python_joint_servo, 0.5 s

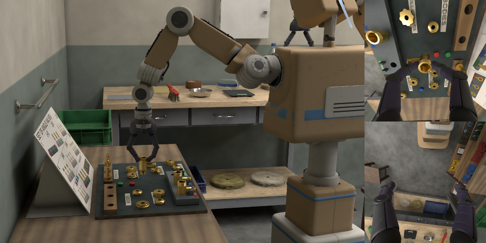R joints 156 -13 -146 64 -62 85 63, 393 -114 452, 0 0 -100, 0 100 0, 126, tips 0 -74 146, 0 74 147. L joints -31 137 -60 108 11 21 17, 165 627 116, 1 1 -100, 15 99 1, 23, tips 0 19 145, 0 -20 146. Torso joints 516. Base. Camera -1323 960 609, 93 -30 -23, -30 -95 1
right.servo_j([2.719, -0.224, -2.551, 1.123, -1.090, 1.491, 1.106])
right.gripper.move(0.126)
right.move_thumb(0.000, -0.074, 0.146)
right.move_index(0.000, 0.074, 0.147)
left.servo_j([-0.538, 2.400, -1.054, 1.880, 0.191, 0.360, 0.301])
left.gripper.move(0.023)
left.move_thumb(0.000, 0.019, 0.145)
left.move_index(0.000, -0.020, 0.146)
torso.move(0.516)
base.move(0.000, 0.000, 0.000)

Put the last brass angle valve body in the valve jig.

right.servo_j([2.719, -0.225, -2.550, 1.122, -1.090, 1.491, 1.107])
left.servo_j([-0.353, 2.372, -0.766, 2.229, -0.213, 0.090, 0.389])
left.gripper.move(0.008)
left.move_thumb(0.000, -0.006, 0.132)
left.move_index(0.000, 0.017, 0.126)
